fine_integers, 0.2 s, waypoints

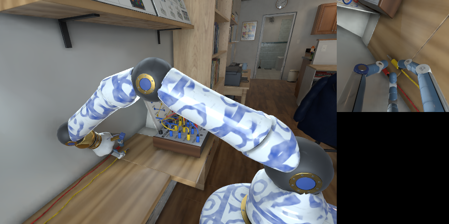R 639 -5 42, 11 -70 -71, -11 70 -70, 27, tips 0 -21 147, 18 11 147, -19 11 146. Base. Camera 120 356 459, 53 -76 -39, -83 -56 -4
63904,-502,4249,-2304,28388,-11701,2681,0,-2129,14690,1829,1071,14671,-1869,1107,14635,0,0,0

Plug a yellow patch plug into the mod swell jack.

64387,-1660,3122,-2369,28364,-11681,2659,0,-2133,14694,1827,1070,14674,-1873,1109,14631,13,3,0
